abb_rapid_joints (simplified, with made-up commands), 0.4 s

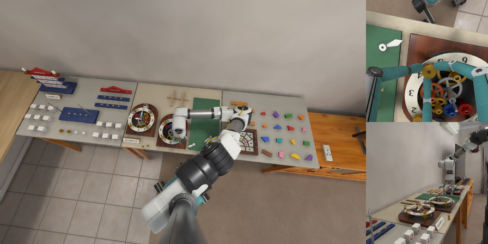R joints 18 62 -46 124 -127 87 -155, 299 -237 95, 0 -1 -100, 90 43 0, 19, tips 0 -13 199, 17 10 199, -13 8 199. Torso joints 508. Base. Head -39 67. Camera 20 -46 1228, 30 -24 -92, -62 -78 0
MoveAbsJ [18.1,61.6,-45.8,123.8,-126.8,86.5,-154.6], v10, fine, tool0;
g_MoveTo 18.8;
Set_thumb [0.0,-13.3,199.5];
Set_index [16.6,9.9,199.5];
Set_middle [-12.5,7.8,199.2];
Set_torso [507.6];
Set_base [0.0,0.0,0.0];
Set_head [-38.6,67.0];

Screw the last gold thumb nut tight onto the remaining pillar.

MoveAbsJ [15.4,60.2,-43.2,123.5,-128.5,87.4,-144.8], v30, fine, tool0;
g_MoveTo 3.7;
Set_thumb [1.0,-4.4,196.5];
Set_index [0.8,0.7,194.2];
Set_middle [1.9,1.2,194.2];
Set_torso [506.7];
Set_base [0.0,-0.1,0.0];
